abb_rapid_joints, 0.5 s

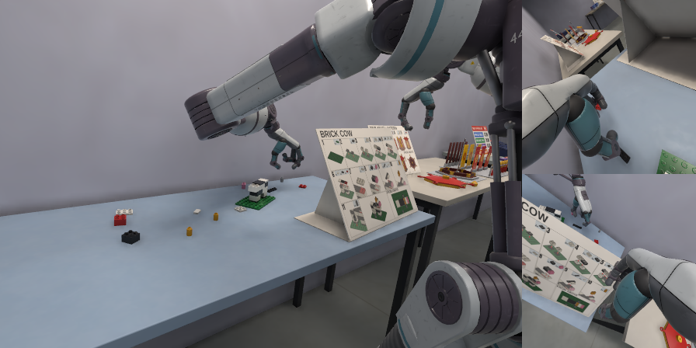R joints 82 55 -55 122 -107 86 -157, 594 -178 338, -17 -13 -98, 78 59 -22, 45, tips 21 26 153, 30 90 155, 5 91 154. L joints 63 48 -48 85 88 -66 -47, 732 267 108, -2 0 -100, -37 93 1, 34, tips 23 -21 139, 23 -95 140, 9 -54 93. Torso joints 512. Base. Camera -554 477 394, 97 -8 -24, -6 -99 9
T_ROB_R: MoveAbsJ [81.6,54.8,-54.9,122.0,-106.6,86.1,-157.1], vmax, fine, tool0;
T_ROB_R: g_MoveTo 44.5;
T_ROB_R: Set_thumb [21.0,25.6,153.3];
T_ROB_R: Set_index [30.1,90.3,154.5];
T_ROB_R: Set_middle [5.5,90.6,154.3];
T_ROB_L: MoveAbsJ [63.0,47.7,-48.3,85.1,87.7,-66.2,-47.4], vmax, fine, tool0;
T_ROB_L: g_MoveTo 33.8;
T_ROB_L: Set_thumb [23.4,-20.5,138.5];
T_ROB_L: Set_index [23.5,-95.2,140.1];
T_ROB_L: Set_middle [8.7,-54.2,93.0];
Set_torso [511.6];
Set_base [0.0,0.0,0.0];

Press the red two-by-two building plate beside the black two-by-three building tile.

T_ROB_R: MoveAbsJ [81.5,54.8,-54.9,122.0,-106.5,86.0,-157.1], vmax, fine, tool0;
T_ROB_R: g_MoveTo 44.6;
T_ROB_R: Set_thumb [21.3,26.0,153.3];
T_ROB_R: Set_index [30.0,90.1,155.0];
T_ROB_R: Set_middle [5.5,90.5,154.2];
T_ROB_L: MoveAbsJ [62.7,40.2,-50.7,84.1,61.8,-54.9,-8.6], vmax, fine, tool0;
T_ROB_L: g_MoveTo 33.5;
T_ROB_L: Set_thumb [23.3,-20.5,138.5];
T_ROB_L: Set_index [23.0,-95.6,139.9];
T_ROB_L: Set_middle [8.0,-54.4,92.9];
